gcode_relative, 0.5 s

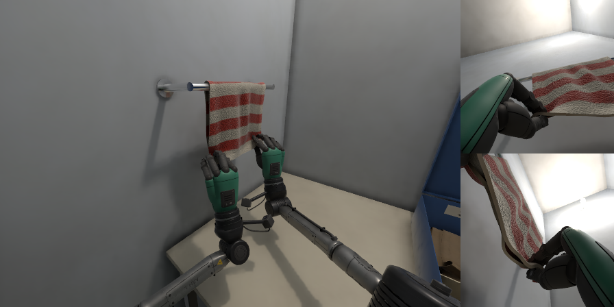R 774 -29 303, 83 36 43, -39 -18 90, 2, tips 16 36 126, 23 54 127, 6 53 128, -13 47 122, -28 49 110. L 635 78 297, 82 40 42, 38 18 -91, 0, tips 16 -35 125, 21 -50 126, 8 -49 127, -13 -47 122, -27 -49 110. Base. Head 5 5. Camera 215 8 460, 94 9 -34, 8 -100 -2

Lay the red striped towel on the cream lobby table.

T1 G91 G1 X-11.7 Y-14.0 Z5.1 A-1.1 B2.7 C0.1 S0.0
T2 G91 G1 X-11.7 Y-13.3 Z4.7 A-0.9 B2.8 C-0.7 S0.0
